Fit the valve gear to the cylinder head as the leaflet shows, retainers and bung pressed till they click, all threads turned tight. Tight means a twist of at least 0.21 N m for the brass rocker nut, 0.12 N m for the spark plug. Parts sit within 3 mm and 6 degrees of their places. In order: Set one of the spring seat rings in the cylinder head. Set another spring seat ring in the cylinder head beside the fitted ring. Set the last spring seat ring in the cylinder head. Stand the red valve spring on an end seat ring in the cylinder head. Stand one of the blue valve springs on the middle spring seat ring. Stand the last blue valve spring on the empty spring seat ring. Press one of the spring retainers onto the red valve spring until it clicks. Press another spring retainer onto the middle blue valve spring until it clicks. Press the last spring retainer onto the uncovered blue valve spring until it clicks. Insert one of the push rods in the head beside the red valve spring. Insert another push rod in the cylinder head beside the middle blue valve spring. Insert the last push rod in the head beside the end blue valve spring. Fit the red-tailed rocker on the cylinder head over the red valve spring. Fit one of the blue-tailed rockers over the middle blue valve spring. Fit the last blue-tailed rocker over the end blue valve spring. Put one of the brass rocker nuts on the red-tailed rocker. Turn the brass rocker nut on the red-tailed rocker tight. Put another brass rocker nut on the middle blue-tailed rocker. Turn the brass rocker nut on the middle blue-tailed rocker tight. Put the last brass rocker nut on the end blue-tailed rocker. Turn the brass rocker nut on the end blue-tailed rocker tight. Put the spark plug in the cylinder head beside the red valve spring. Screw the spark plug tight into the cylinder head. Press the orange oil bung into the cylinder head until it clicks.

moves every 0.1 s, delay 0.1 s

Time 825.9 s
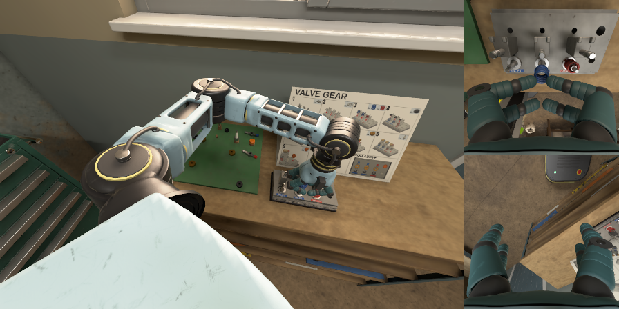C550 R604563230500600500438500578112t519434631i519566631m481566631r481434631e578500158 L556617312499600499598501480011t519513609i519486609m481490607r481509607e488560345 E551550

L499520500e500505499
L498517500
L499512500
hold
hold
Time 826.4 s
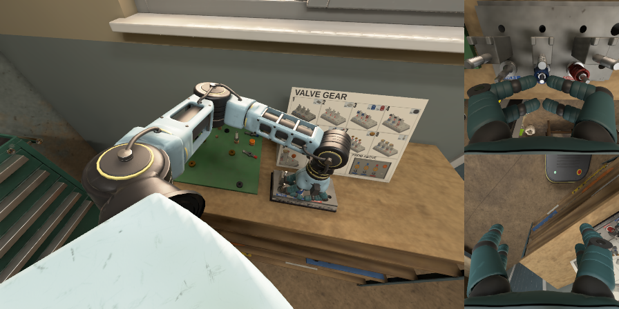C550 R604563230500600500438500578112t519434631i519566631m481566631r481434631e578500159 L556624312499600499598500480011t519513609i519486609m481490607r481509607e488562345 E551550

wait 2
Lt500498499i500503498
Lt500500501i500500499
Lt500502500i500498500m500498500r500502500
Lt500505500i500495500m500495500r500505500
Lt500512499i500490500m500488501r500512501
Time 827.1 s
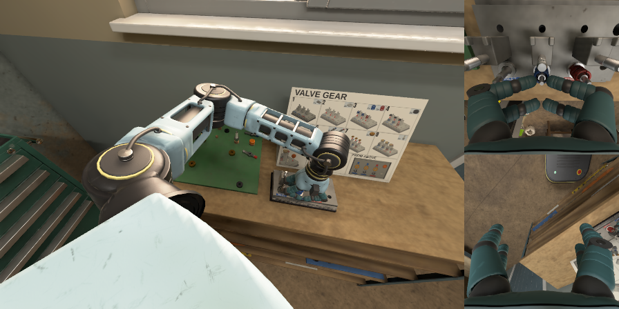C550 R604563230500600500438500578112t519434631i519566631m481566631r481434631e578500159 L556625312500600500598500480012t519514610i519485609m481490607r481510607e488562345 E551550

Lt500509500i500492500r500512502
Lm500491502
Lt500501500r500506501
Lm500497501
hold
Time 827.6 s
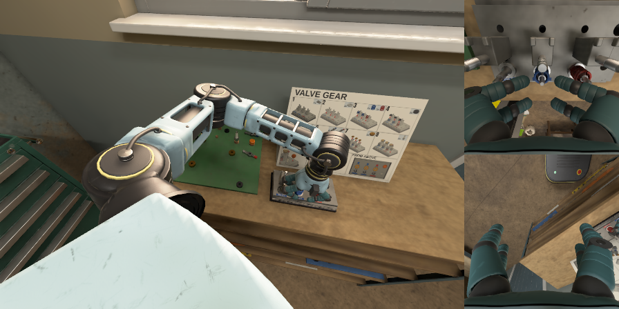C550 R604563230500600500438500578112t519434631i519566631m481566631r481434631e578500159 L556625312500600499598500480031t519524609i519477609m481478609r481523609e488562345 E551550

L499494499
L499484499
L496471501
L491458505
L478458513
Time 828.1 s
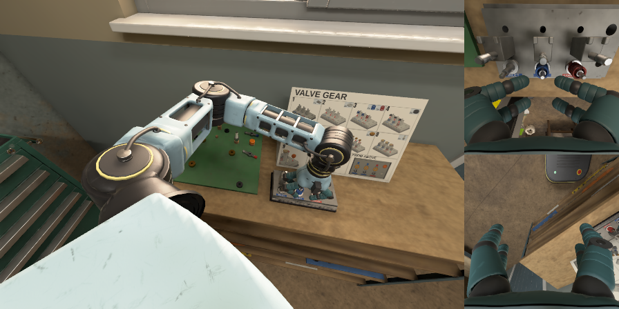C550 R604563230500600500438500578112t519434631i519566631m481566631r481434631e578500159 L556619312500600500598500480031t519524609i519477609m481477609r481524609e487561345 E551550

L458470525
L442486536500499500500
L431500543
L425508545
L423512546
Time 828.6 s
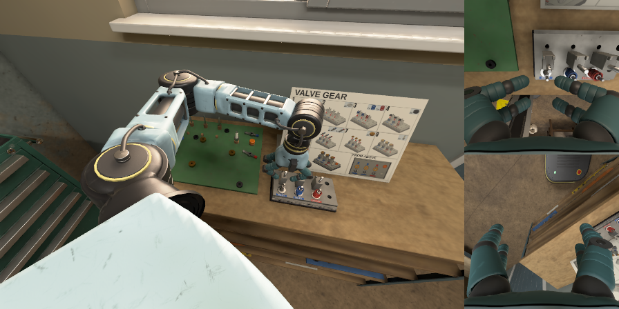C550 R605563230500600500438500578112t519434631i519566631m481566631r481434631e578500158 L536611326501600500598499481031t519524609i519477609m481477609r481524609e462556349 E551550

L423514546
L423514546
L423514546
L423514546
L423513546e443487462
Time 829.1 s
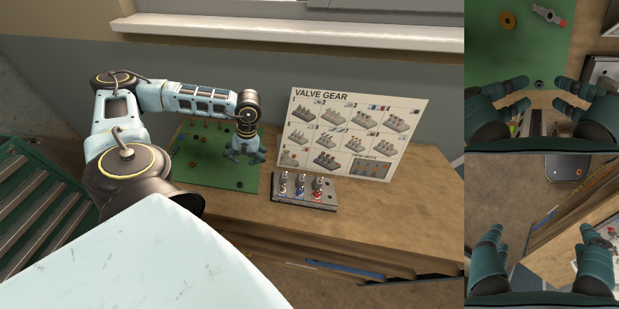C550 R605563230500600500438500578112t519434631i519566631m481566631r481434631e579500159 L506617345501600499598499481031t519524609i519477609m481477609r481524609e430551338 E551550

L423513546501499501500e453489461
L424513546e461491463
L424513546
L424513546
L424513546
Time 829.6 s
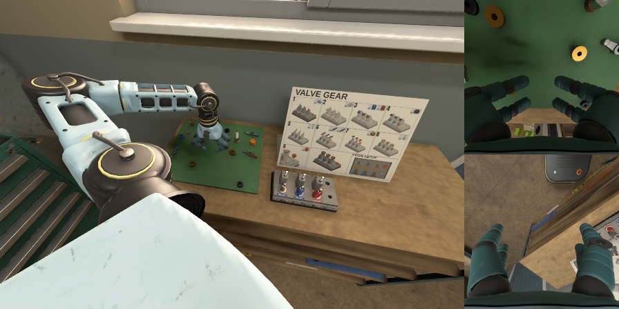C550 R605563230500600500438500578112t519434631i519566631m481566631r481434631e579500159 L477622364501600499598499481031t519524609i519477609m481477609r481524609e415547324 E551550

L423513546e488497484
L424513546e494500492
L429512543501499501500e497502496
L440510536e501503502
L455507526
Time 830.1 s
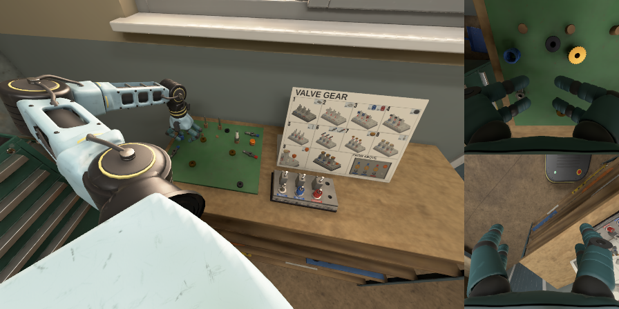C550 R605563230500600500438500578112t519434631i519566631m481566631r481434631e579500159 L451627380501600499598499482031t519524609i519477609m481477609r481524609e412546320 E551550

L474503515
hold
hold
hold
hold
hold
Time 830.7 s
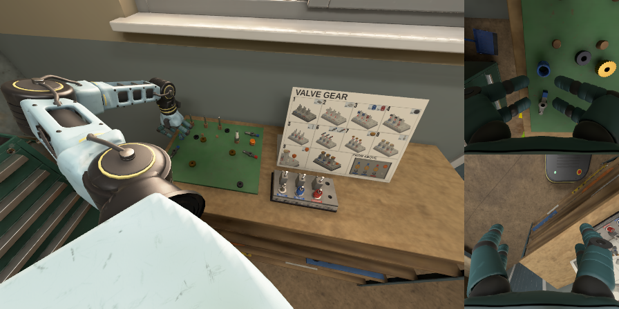C550 R605563230500600500438500578112t519434631i519566631m481566631r481434631e579500159 L443629386500600500598500482031t519524609i519477609m481477609r481524609e412547321 E551550

hold
hold
L501499499
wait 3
L501502499
L502505499
L502507499
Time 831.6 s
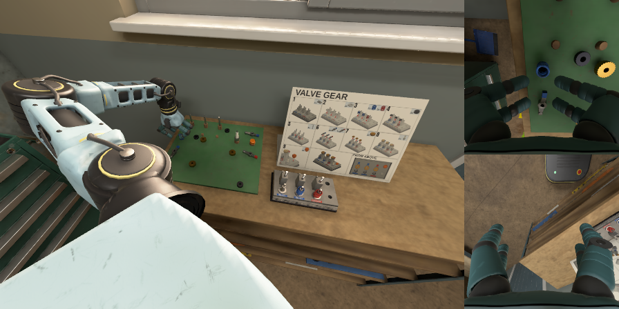C550 R605563230500600500438500578112t519434631i519566631m481566631r481434631e579500159 L443629386500600500598500482031t519524609i519477609m481477609r481524609e413547321 E551550

L501507499
L500507499
L500507499
L500506498
L500505498
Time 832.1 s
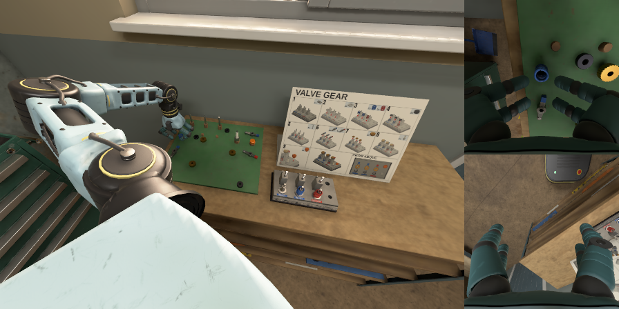C550 R605563230500600500438500578112t519434631i519566631m481566631r481434631e579500159 L443632386500600500598500482031t519524609i519477609m481477609r481524609e414547322 E551550

hold
L500501499
L500500499
hold
hold
Lt500495500i500505500m500505500r500496501
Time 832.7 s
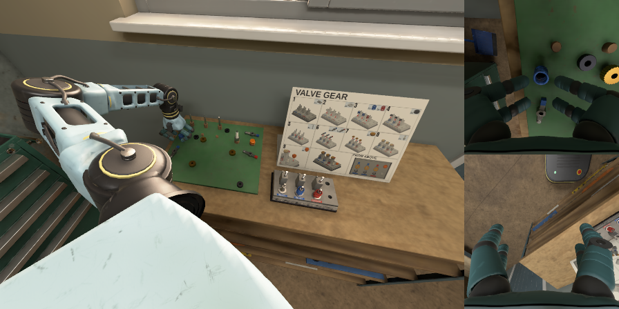C550 R605563230500600500438500578112t519434631i519566631m481566631r481434631e579500159 L443634386500600500598500482031t519524609i519477609m481477609r481524609e414547323 E551550

hold
Lt500495500i500505500r500495500
Lt500495500i500505500m500505500r500495500
Lt500495500i500505500m500505500r500495500
Lt500495500i500505500m500505500r500495500
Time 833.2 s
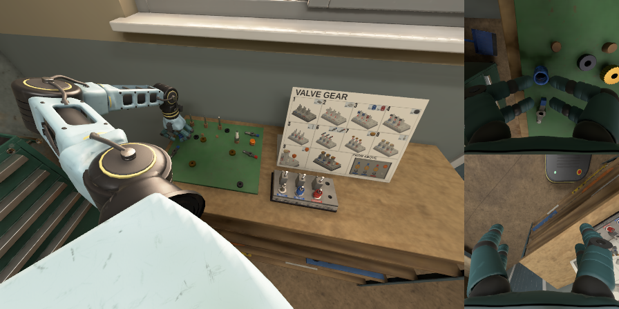C550 R605563230500600500438500578112t519434631i519566631m481566631r481434631e579500159 L444634386500600500598500482016t519516609i519483609m481483609r481517609e414547323 E551550

Lt500495500i500505500m500505500r500495500
Lt500501500i500500499m500505500r500495500
Lt500499500i500501500m500501500r500499500
Lt500498498i500503498m500502498r500498498
Lt500496498i500505498m500503498r500497498
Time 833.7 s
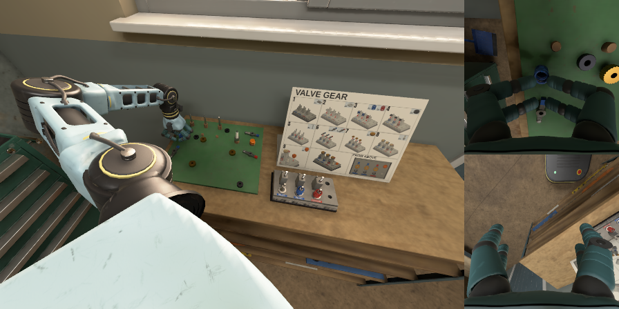C550 R605563230500600500438500578112t519434631i519566631m481566631r481434631e579500159 L444633386500600500598500482011t519514609i519486609m481488609r481513609e414547323 E551550

Lm500503498r500497498
L499497499
L499492499
L505485495
L516477488
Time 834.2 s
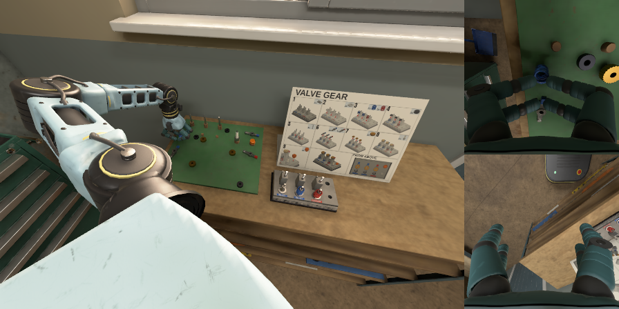C550 R605563230500600500438500578112t519434631i519566631m481566631r481434631e579500159 L444632386500600500598500482011t519513609i519486610m481491607r481510607e413547322 E551550

L531475477
L547477466e495498493
L560481457500501500500e498499497
L567483452e501502502
L570484450i500506496
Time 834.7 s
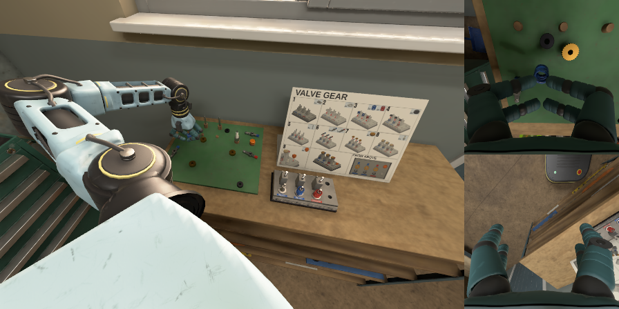C550 R605563230500600500438500578112t519434631i519566631m481566631r481434631e579500159 L461624373499600500598501482011t519513609i519486610m481491607r481510607e412546320 E551550

L570485449
L571485449
L570485448
L571485448
L570485448
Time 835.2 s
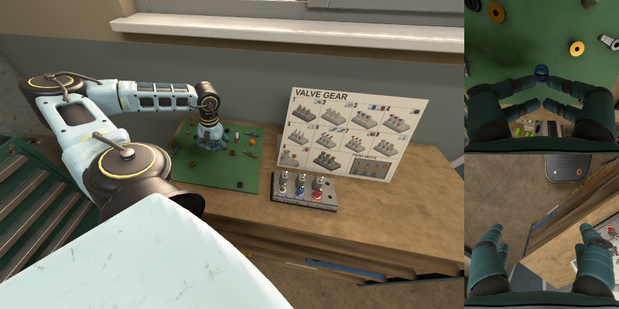C550 R605563230500600500438500578112t519434631i519566631m481566631r481434631e579500159 L486618356499600501598501482011t519513609i519486609m481491607r481510607e416547326 E551550

L570486449499501499500
L570486449
L571486449
L571485449e575511535
L570485449
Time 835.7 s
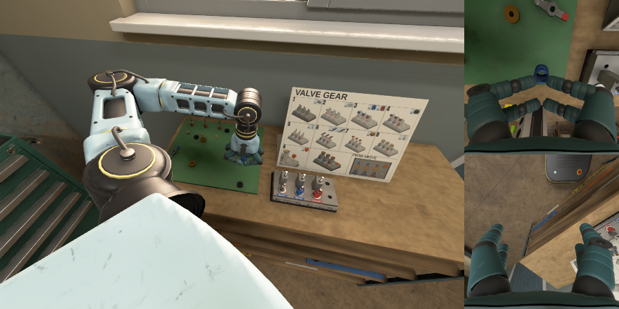C550 R605563230500600500438500578112t519434631i519566631m481566631r481434631e578500159 L514613336499600500598501481011t519513609i519486609m481491607r481510607e435552341 E551550

L569485449
L564486453
L555488459500501499500
L540491470
L523494482
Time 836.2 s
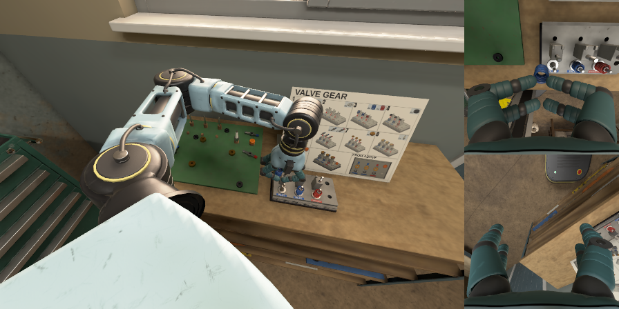C550 R604563230500600500438500578112t519434631i519566631m481566631r481434631e578500159 L540607317499600500598501480011t519513609i519486609m481491607r481510607e471555349 E551550

L510497492500500499500
hold
hold
hold
hold
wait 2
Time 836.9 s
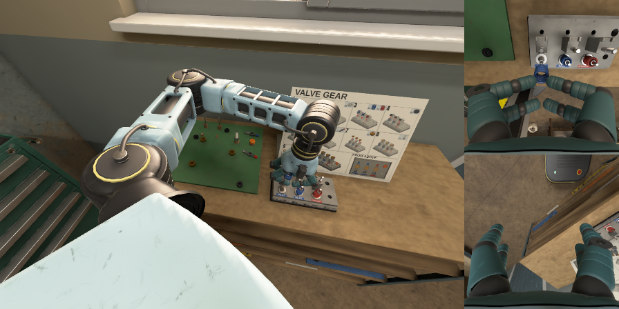C550 R605563230500600500438500578112t519434631i519566631m481566631r481434631e578500159 L543607315500600500598500480011t519513609i519486609m481491607r481510607e474555348 E551550

L498500499
hold
L498500500
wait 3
L499512499
L499524499
L499529499
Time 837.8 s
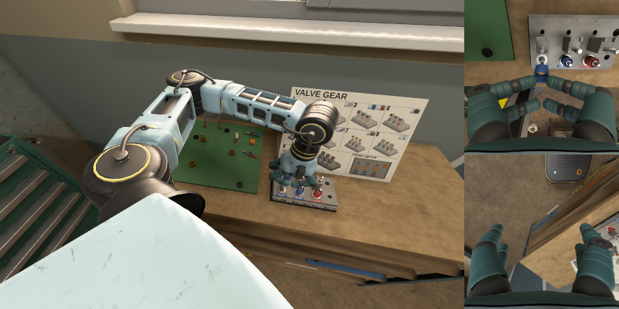C550 R605563230500600500438500578112t519434631i519566631m481566631r481434631e578500159 L543610315500600500598500480011t519513609i519486609m481491607r481510607e474556348 E551550

L499527499
L499524499
L499522499
L499522499
L499520499
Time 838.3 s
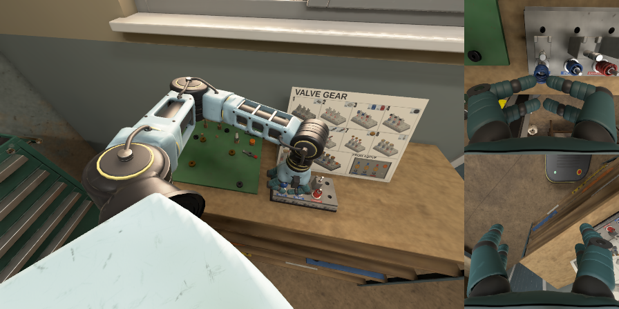C550 R605563230500600500438500578112t519434631i519566631m481566631r481434631e578500159 L543620315500600500598500480011t519513609i519486609m481491607r481510607e474560348 E551550

L499517499t500498499i500507495
L499511500
L499506500
hold
hold
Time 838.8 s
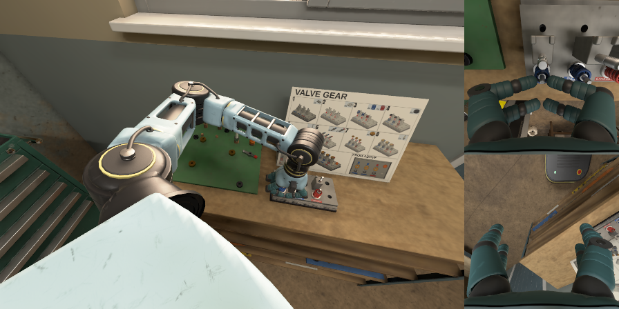C550 R605563230500600500438500578112t519434631i519566631m481566631r481434631e578500159 L543624315500600500598500480011t519514610i519487609m481491607r481510607e474562348 E551550

hold
Lt500497499i500504497
Lt500499500i500501499
Lt500501500i500499500m500499500r500501500
Lt500504500i500497500m500497500r500503500
Lt500506500i500494500m500494500r500506500
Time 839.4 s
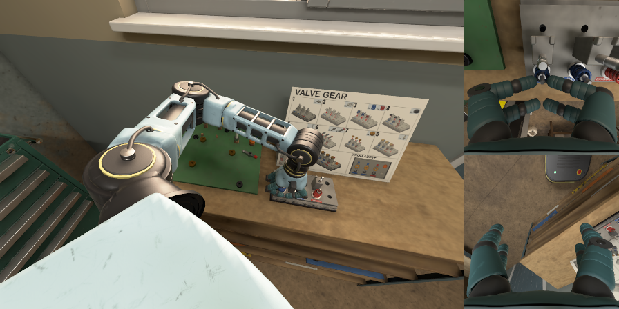C550 R605563230500600500438500578112t519434631i519566631m481566631r481434631e578500159 L543624315500600500598500480011t519514610i519487609m481491607r481510607e474562348 E551550

Lt500510499i500490500m500487501r500513501
Lt500507500m500488502r500512502
Lm500490502
Li500497500
Lt500501500
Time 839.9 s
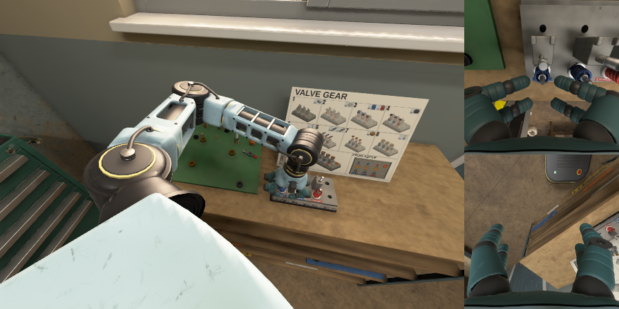C550 R605563230500600500438500578112t519434631i519566631m481566631r481434631e578500159 L543624315500600500598500480031t519524610i519477609m481478609r481523609e474562348 E551550

L499498499
L499491499
L499480500
L498467501
L496458505500499500500
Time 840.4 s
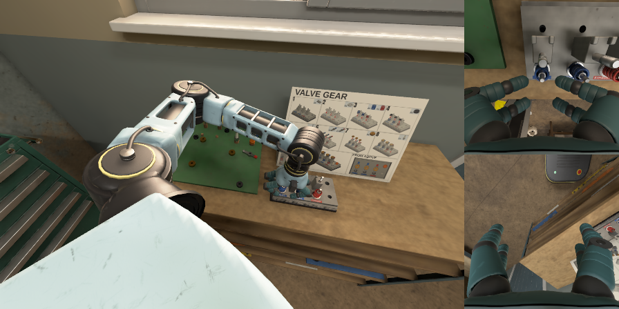C550 R605563230500600500438500578112t519434631i519566631m481566631r481434631e578500159 L543621315500600500598500480032t519525610i519476609m481476609r481524609e474560348 E551550

L488457519500498500500e483480503
L479464535500496500500e469481502
L470479551500493501500
L463493562499492501500
L459502569500491500500
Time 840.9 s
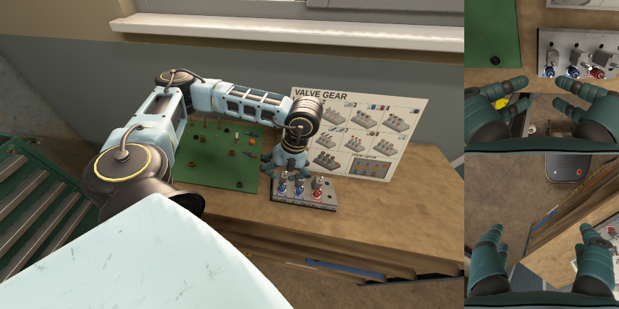C550 R605563230500600500438500578112t519434631i519566631m481566631r481434631e578500159 L536608326500600500599500485032t519525610i519476609m481476609r481524609e461554349 E551550

L458507571500491500500
L457508571501491500500
L457509571501491501500
L457509572501491501500
L458509572501491501500
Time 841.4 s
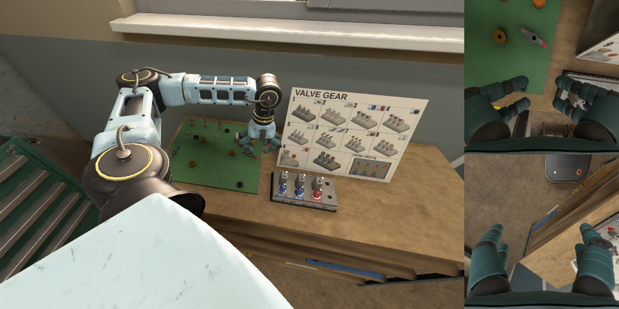C550 R605563230500600500438500578112t519434631i519566631m481566631r481434631e578500159 L521611354500600499600500497032t519525610i519476609m481476609r481524609e444553345 E551550

L457509572501491500500
L457510572501491500500
L457511571501491500500
L459515568502491500500
L466527556502492501500
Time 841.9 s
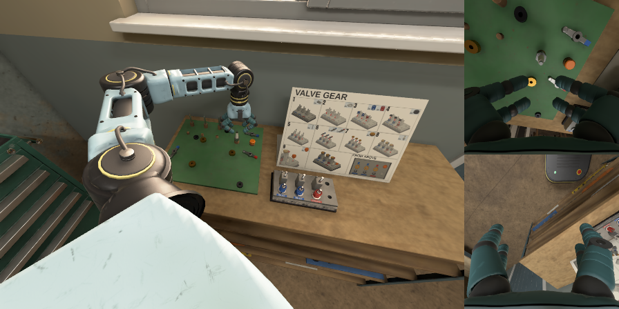C550 R605563230500600500438500578112t519434631i519566631m481566631r481434631e578500158 L505615383500600498600500510032t519525610i519476609m481476609r481524609e440553343 E551550

L475539542502494501500
L485545526
L492543514
L497531505
L499517501501500500500e504501501
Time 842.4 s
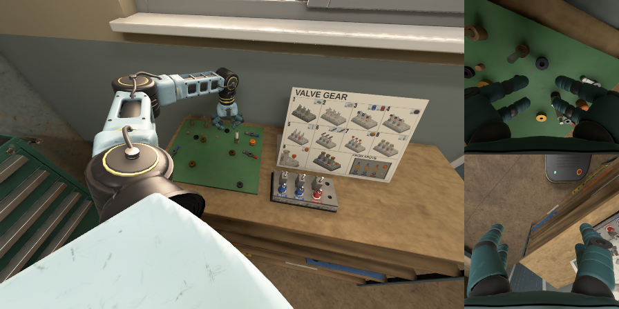C550 R605563230500600500438500578112t519434631i519566631m481566631r481434631e578500158 L497629397500600499599501516032t519525610i519476609m481476609r481524609e444557344 E551550

hold
hold
hold
hold
hold
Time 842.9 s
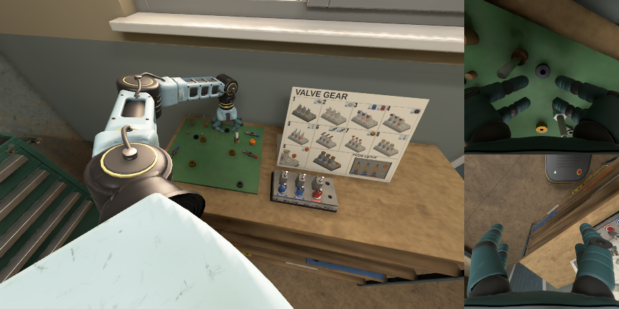C550 R605563230500600500438500578112t519434631i519566631m481566631r481434631e578500158 L497632398500600500599500516032t519525610i519476609m481476609r481524609e445556345 E551550

L501505499
L501510499
L501513499
L500511499
L499509499
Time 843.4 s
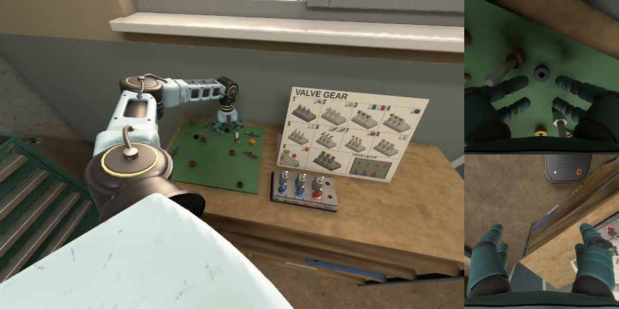C550 R605563230500600500438500578112t519434631i519566631m481566631r481434631e578500158 L497635398500600500599500516032t519525610i519476609m481476609r481524609e446558345 E551550

L499506498
L500504498
hold
L500500499
hold
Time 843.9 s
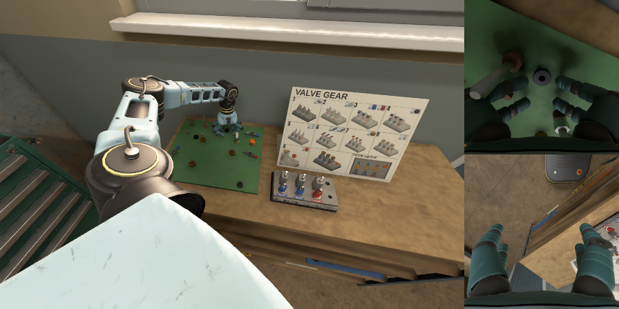C550 R605563230500600500438500578112t519434631i519566631m481566631r481434631e578500158 L497637398500600500599500516032t519525610i519476609m481476609r481524609e446558345 E551550

hold
hold
hold
L501498498
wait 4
Lt500496499i500505500m500505500r500495500
hold
Lt500495500r500495500
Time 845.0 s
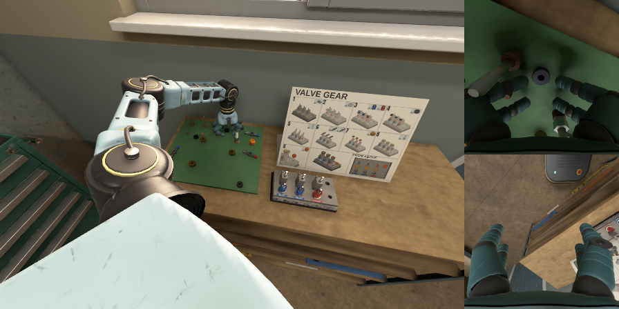C550 R605563230500600500438500578112t519434631i519566631m481566631r481434631e578500158 L497637397500600500599500516029t519523609i519478609m481478609r481522609e446558345 E551550

Lt500495500i500505500m500505500r500495500
Lt500495500i500505500m500505500r500495500
Lt500495500i500505500m500505500r500495500
Lt500495500i500505500m500505500r500495500
Lt500495500i500505500m500505500r500495500
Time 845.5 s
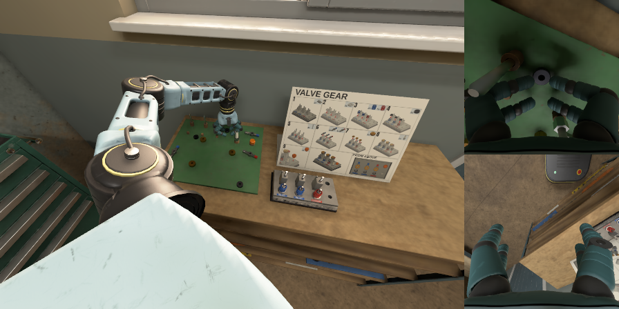C550 R605563230500600500438500578112t519434631i519566631m481566631r481434631e578500158 L497637397500600500599500516015t519516609i519484609m481485609r481515609e446558345 E551550

Lt500501500i500499500m500505500r500496500
Lt500498499i500503499m500502499r500498499
Lt500497498i500505497m500502498r500497498
Lm500502498
L500497499t500496498
L499493499
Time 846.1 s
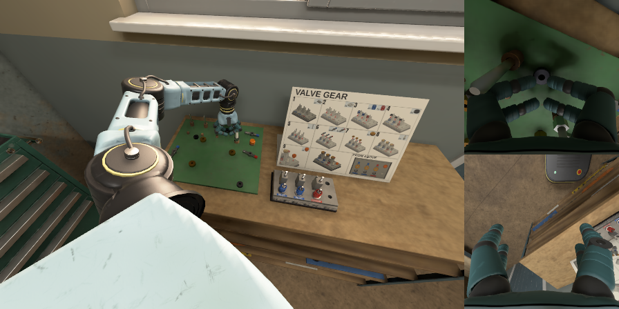C550 R605563230500600500438500578112t519434631i519566631m481566631r481434631e578500159 L497637398500600500599500516012t519514609i519486609m481490607r481510607e446558345 E551550

L499483499
L499470497i500506497
L502457493
L508449487500501500500
L518450477500503500500
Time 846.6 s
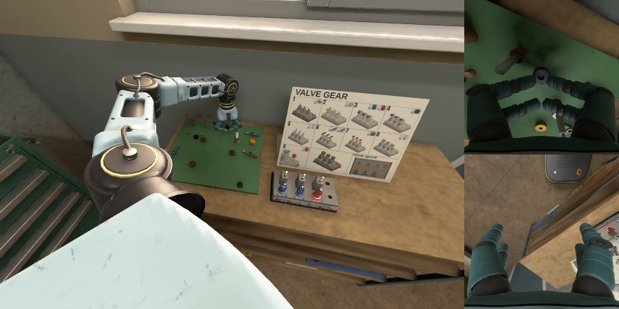C550 R605563230500600500438500578112t519434631i519566631m481566631r481434631e578500158 L497627396500600500599500516012t519514609i519485610m481491607r481509607e443555344 E551550

L532460463500505500500
L544472450500506500500
L551481441500507500500
L555486436500507500500
L555489434499508500500
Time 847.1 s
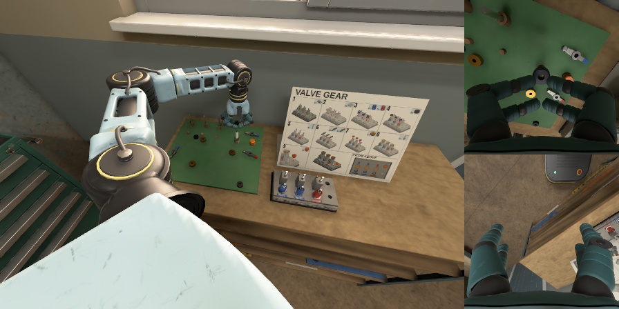C550 R605563230500600500438500578112t519434631i519566631m481566631r481434631e578500159 L511614381500600501600500509012t519514609i519485610m481491607r481509607e444553345 E551550

L556490433499508500500e533500510
L556490433499508500500
L556490433499508500500
L555490433499508500500
L555491433499508499500
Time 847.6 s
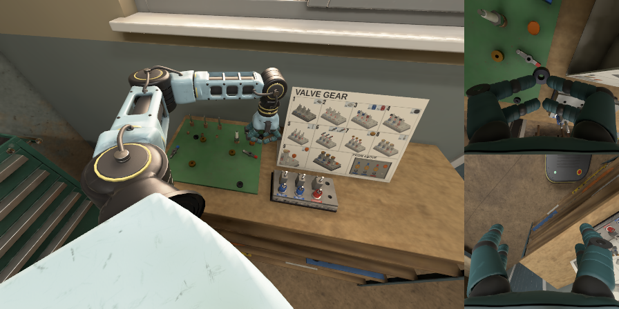C550 R605563230500600500438500578112t519434631i519566631m481566631r481434631e578500159 L533610355499600501600501499012t519514609i519485610m481491607r481509607e459554348 E551550

L555490433500508499500
L555490434500508499500
L555490434500507499500e566498492
L554491434499507499500t500497499i500506496
L554491434499507499500
